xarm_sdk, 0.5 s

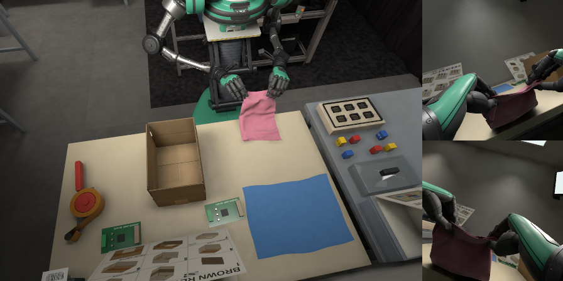R 448 -38 918, 83 43 -36, 40 0 92, 0, tips 15 39 125, 21 50 126, 6 49 125, -13 47 122, -27 49 110. L 454 74 911, 62 -47 -62, -70 2 -72, 0, tips 15 -41 125, 22 -52 126, 2 -47 125, -13 -47 122, -27 -49 109. Base. Camera 1118 -307 1711, -50 9 -86, 17 99 0
right.set_servo_cartesian([447.8, -38.5, 918.0, 111.5, -10.1, 113.6])
right.set_gripper_position(0)
right.move_thumb(15.4, 38.9, 124.6)
right.move_index(21.3, 50.1, 125.6)
right.move_middle(5.9, 48.5, 125.4)
right.move_ring(-12.6, 47.0, 122.0)
right.move_little(-27.2, 48.8, 109.6)
left.set_servo_cartesian([453.7, 73.6, 910.6, -131.0, -18.6, -111.5])
left.set_gripper_position(0)
left.move_thumb(15.5, -41.5, 124.8)
left.move_index(22.1, -52.0, 126.2)
left.move_middle(2.2, -47.3, 125.2)
left.move_ring(-12.5, -47.3, 121.8)
left.move_little(-27.4, -48.7, 109.2)
base.move(0.0, 0.0, 0.0)

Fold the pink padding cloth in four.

right.set_servo_cartesian([450.1, -39.6, 922.4, 123.9, -16.0, 111.2])
right.move_thumb(20.9, 79.5, 101.2)
right.move_index(18.4, 26.7, 113.7)
right.move_middle(4.7, 37.5, 119.1)
right.move_ring(-12.6, 47.4, 121.9)
right.move_little(-27.3, 49.5, 109.5)
left.set_servo_cartesian([454.5, 71.5, 914.5, -139.8, -19.0, -107.3])
left.set_gripper_position(5)
left.move_thumb(20.8, -81.4, 101.4)
left.move_index(18.2, -26.7, 113.7)
left.move_middle(5.5, -36.5, 118.9)
left.move_ring(-12.6, -47.4, 121.8)
left.move_little(-27.4, -49.4, 109.2)
